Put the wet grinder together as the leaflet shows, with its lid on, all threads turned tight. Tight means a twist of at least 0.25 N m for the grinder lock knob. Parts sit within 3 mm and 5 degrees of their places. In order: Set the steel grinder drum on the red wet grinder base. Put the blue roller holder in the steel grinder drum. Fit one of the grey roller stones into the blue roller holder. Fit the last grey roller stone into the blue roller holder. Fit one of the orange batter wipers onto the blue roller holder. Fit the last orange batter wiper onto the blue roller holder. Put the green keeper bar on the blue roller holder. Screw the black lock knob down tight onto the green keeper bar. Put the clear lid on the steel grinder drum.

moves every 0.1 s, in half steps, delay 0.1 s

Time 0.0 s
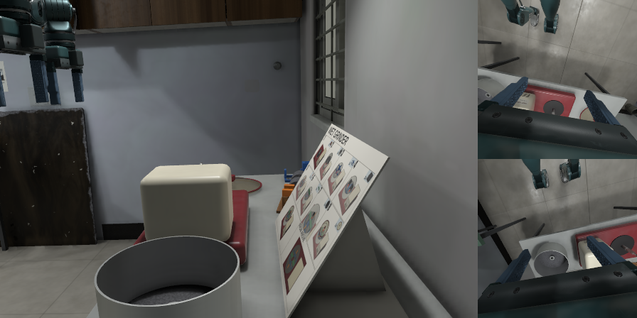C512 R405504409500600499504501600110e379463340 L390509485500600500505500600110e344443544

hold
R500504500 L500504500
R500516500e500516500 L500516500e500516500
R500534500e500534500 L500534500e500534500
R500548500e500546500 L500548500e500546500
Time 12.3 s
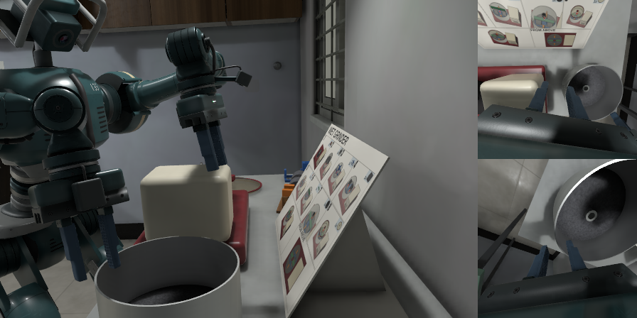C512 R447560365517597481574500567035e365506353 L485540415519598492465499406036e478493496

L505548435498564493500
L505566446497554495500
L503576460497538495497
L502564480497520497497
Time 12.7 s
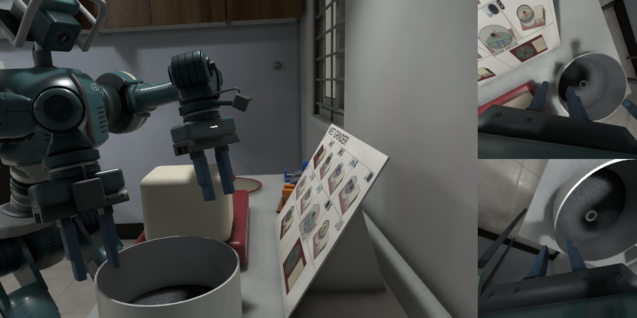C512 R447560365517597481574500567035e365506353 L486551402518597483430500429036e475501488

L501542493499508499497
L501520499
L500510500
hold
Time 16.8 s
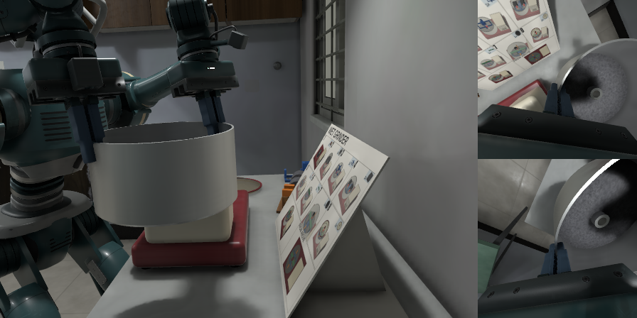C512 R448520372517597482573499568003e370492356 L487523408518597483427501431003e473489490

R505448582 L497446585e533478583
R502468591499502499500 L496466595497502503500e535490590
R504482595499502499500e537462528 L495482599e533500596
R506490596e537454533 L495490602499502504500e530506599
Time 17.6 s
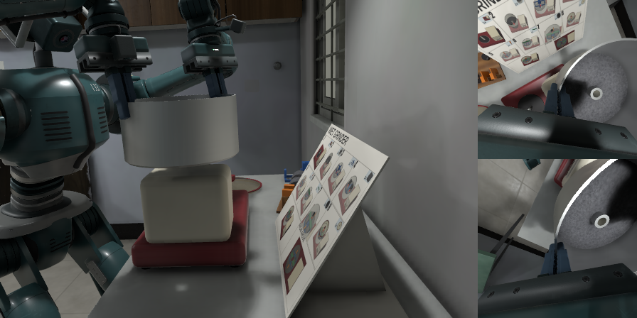C512 R450512409518597483571499571003e385477367 L488515447519597482430501429003e484485525

R506494596497502500500e553468552 L495494602e499516598
R506494596499502499500 L496494601e493518595
R506494596 L496492601500502503500e486518594
R504492595 L495492599e480520595
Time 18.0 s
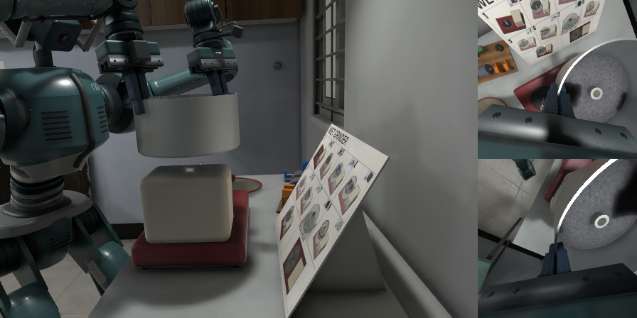C512 R451512430518597483569500572003e396471376 L488515468520596482431501428003e484488545

R506494596499502499500 L496494601e473520594
R506494596 L496494601500504503500
R506494596 L496494601500502503500
R507494595497504497500 L496494598
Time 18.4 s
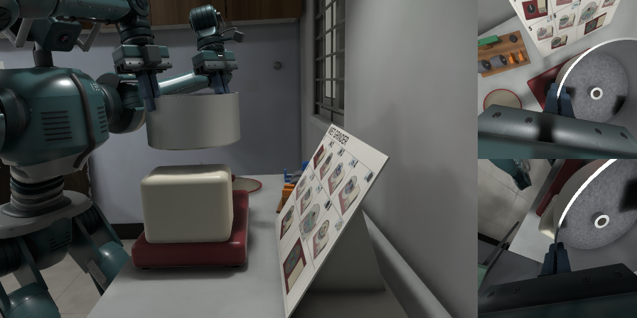C512 R452512450518597483568500573003e406467390 L488514489520596483432501427003e479492564

R507500592497502497500 L497502596
R507514589 L497516591499504504500
R504540565 L496542568
R504562538 L495564541500504503500
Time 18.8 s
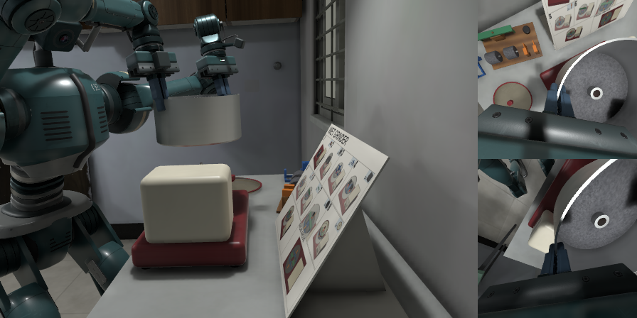C512 R452515469519597483567500574003e414465406 L489517508520596483433501426003e469499581

R504556514e515512516 L495556514500504503500
R503536503e508506509 L495536503
R501516499e502502504 L494516500
R503504497e502500504 L494506498
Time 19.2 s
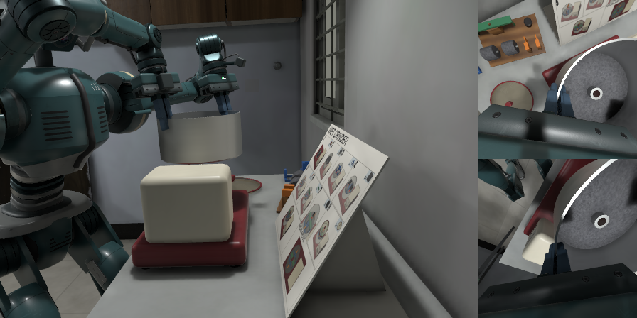C512 R453526472519597483567500574003e418468410 L488528512521596483434501425003e463505589

R504498496e499496504
L496496499
R503494497
hold
hold
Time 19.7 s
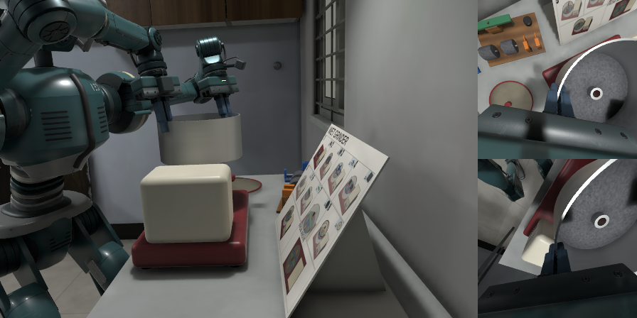C512 R453527472519597483567500575003e418468410 L488529512520596483434501425003e462505589

R500504497499506499500 L493502499499506504500
R496514499499506501500 L492512500
R496526499 L493522499
R499530499 L496524499499504504500
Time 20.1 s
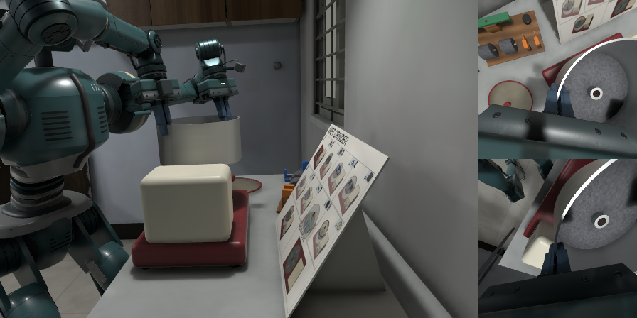C512 R452530473518597484567500574003e419469410 L488532512520597484433501426003e462506590

R500528497 L497522500
R500522497497504500500 L497518500
R498516496 L496512499
R498510496 L497506497
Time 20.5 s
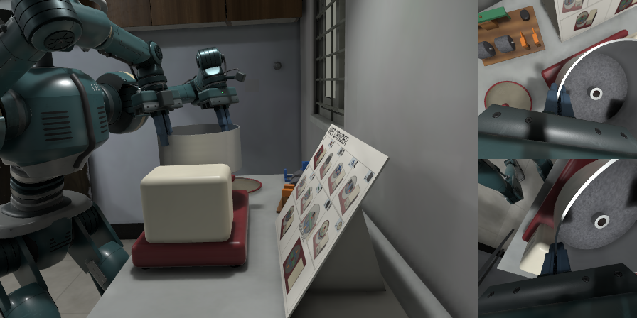C512 R452536473519597484567499574003e420472410 L488538512520597484433501426003e460507591

R501504496 L499500499
hold
L497494500
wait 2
R500502497496504502500 L497500500496504504500
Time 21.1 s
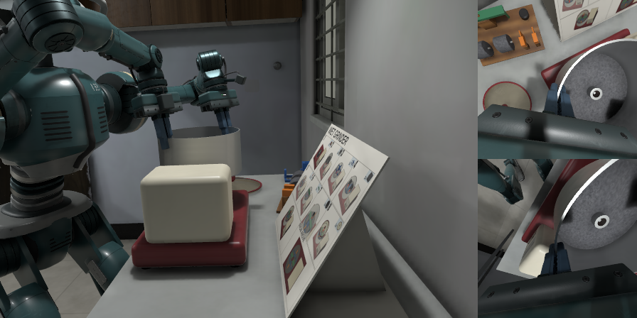C512 R452537473519597484567499574003e421472410 L488539512520597484433501426003e460508591

R500510497 L497508500
R500528497496504502500 L499524499
R500544497 L499538499498504506500
R499552499 L499548499
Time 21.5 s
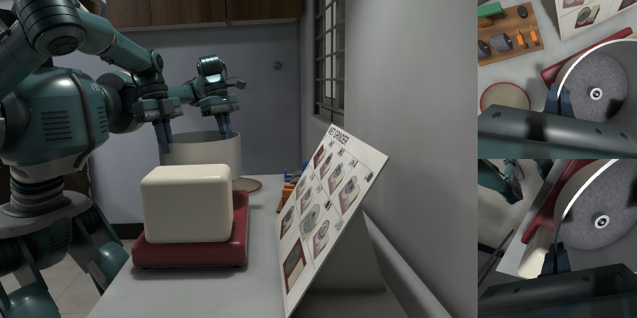C512 R452541473518597483567500574003e422474410 L488544512520597483433501426003e459508592

R500552497 L496548499
R498548496 L496544499
R498544496 L496538499
R500534497 L499528499
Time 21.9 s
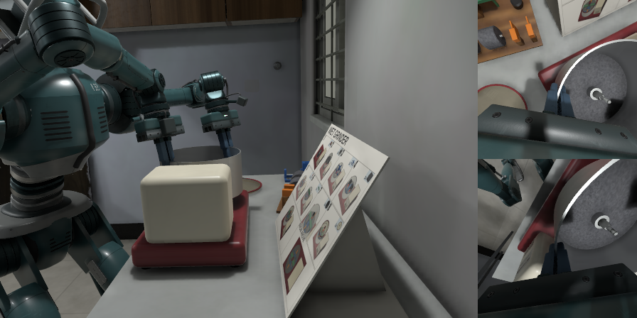C512 R452552473518597484567500574003e424478411 L488555512519597483433501426003e457510593

R500524497 L497520500
R498512496 L496508499
hold
hold
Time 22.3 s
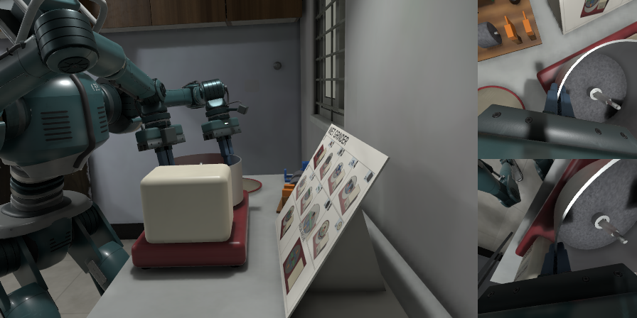C512 R452557473518597483568500574003e426481412 L488559512519597483433500426003e457511594

hold
R500500497496502502523 L496500499496502504523
hold
L497500500
L500504500500502503500
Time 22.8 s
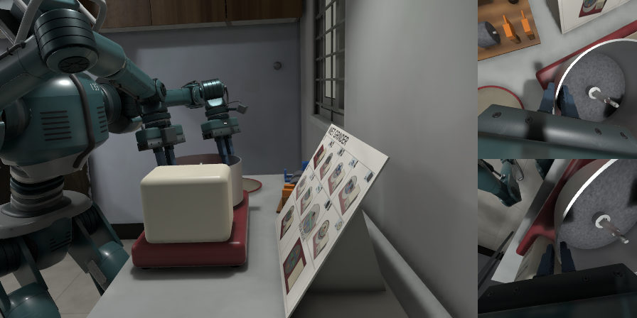C512 R452557473518597482568501573017e426481412 L488559512518597482432499426018e456511594

L500504500
hold
hold
hold
R500486500 L500486500
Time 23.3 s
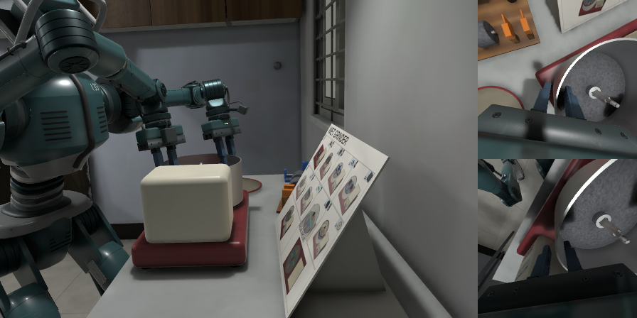C512 R452557473517597482568502573026e426481413 L488559512517597482432498427026e456511594

R500466500 L501466501500498500500
R500436497 L505438507500490500500
R497416492 L511422515500480503504
R485420465503500503500e465462455 L520434531499460504500
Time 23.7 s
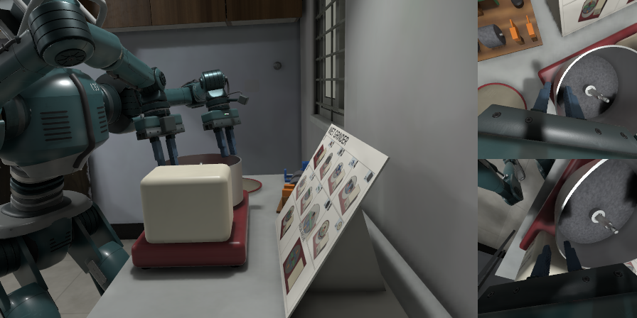C512 R452548473517597482568502573026e424478412 L488550513518597483435498424026e457510594

R472440435506500505500 L528460544499440504507
R462466410507500507500 L533480550500430506500
R456488402509500508500 L534492552500430506503
R453502399508500509500 L533498553499430507500
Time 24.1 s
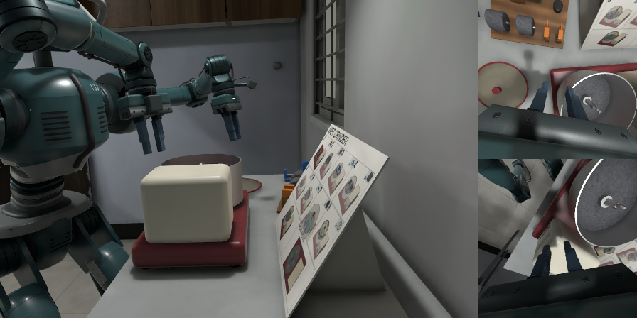C512 R445537458514598486568501573026e416473398 L494542522520597490473496404036e456509594

R454502401508500509500 L531498552500430506503
R454502398508500509500e416524404 L533498553500430506500
R456502396508500509500 L531498552500430506503
R456504399506500508500 L530498553500430506500
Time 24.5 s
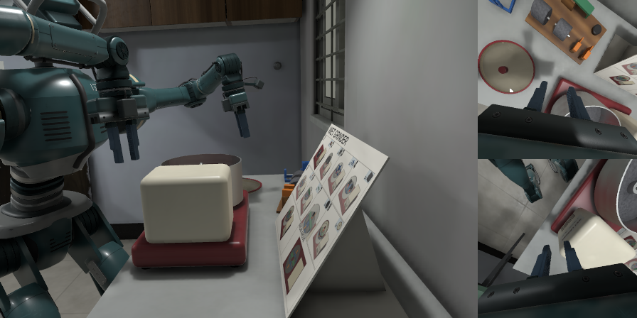C512 R436537437508599492568500573026e401478376 L501542533518598500524495403042e454510596

R456506402507500507500 L530498551499430504503
R457508403507500507500 L531498552499430504500
R462510413506500508500e408536456 L530496551499430504500
R474510436505500507500e433522476 L530498551499430504500
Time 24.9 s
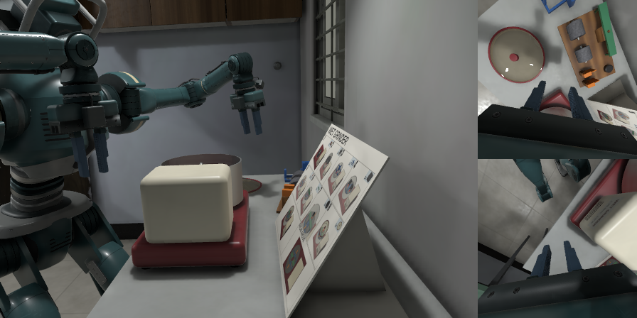C512 R427538416503600498568499574026e379487360 L508542544513599507569496427045e454510596

R484508461 L530498551499430504504
R492504479500502503500 L530498551497430503500
L530498551497430500500
L530498551497430500500
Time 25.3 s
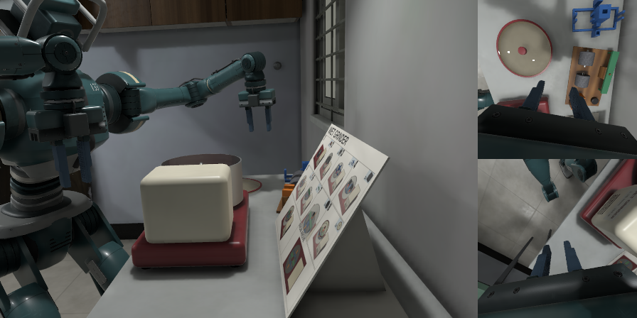C512 R423540408500600500568500573026e369491356 L514541555506599510596497471049e455510595

L531498549497430500503
L533496548496430499500e508494494
Re499496501 L531496546496430499500e505492497
L531496549496428496500
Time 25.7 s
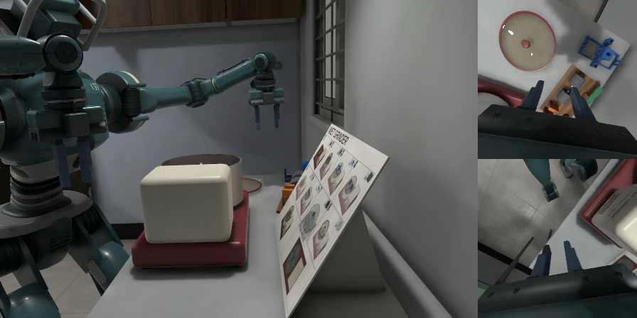C512 R424540408500600500568500573026e369491356 L520541565501600510598497521052e456509594

L531496549496430496500
L531498549497430497500
L533498548497430497503
L533498548496432496500
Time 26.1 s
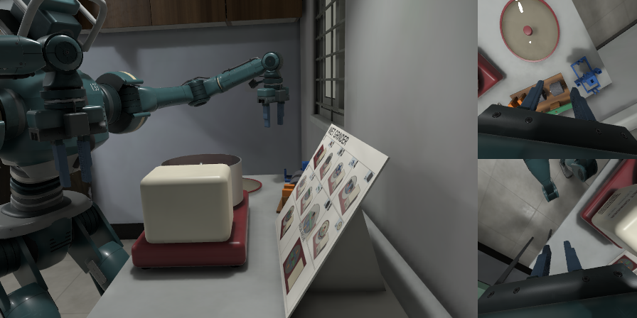C512 R424540408500600500568500573026e369490356 L527540575499600507574497567053e458508593

L533498548494430498500
L533498548496430496500
L533496548497430497500
L531496544497434497500
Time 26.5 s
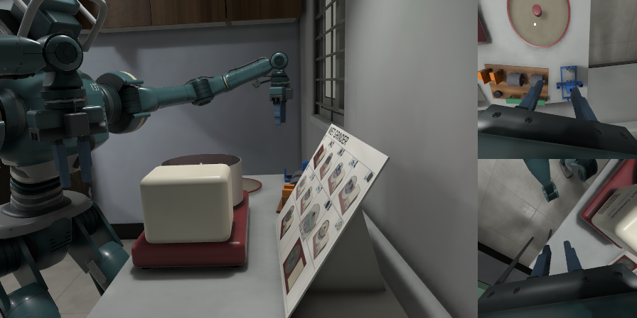C512 R424540408500600500568500573026e369490356 L533540585499600502532498595055e462508589

L528498538497442497500
L520498529497458497500
L512498519499474499500
L506500508501488499500
